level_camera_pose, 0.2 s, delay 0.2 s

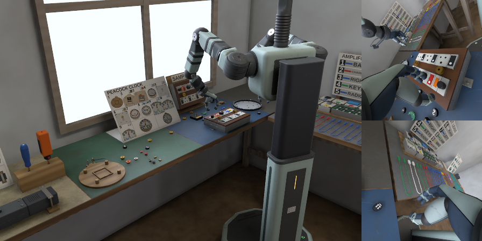R 502 687 1855, -1 100 0, 97 1 -23, 32, tips 13 17 105, 20 62 105, 6 61 105, -8 34 55. L 169 696 1769, 0 100 0, -95 0 -32, 38, tips 13 -14 104, 20 -65 105, 5 -65 105, -8 -34 55. Base. Camera 800, -1 40 92, 100 2 0
R626672714499600500597501477032t500500500i500500500m500500500r500500500 L542674692500600500405500468038t500500500i500500500m500500500r500500500 B500500500

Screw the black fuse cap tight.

Ri500500501 L543677687500600500405500468023t501487498i499507499m500507499r499500499
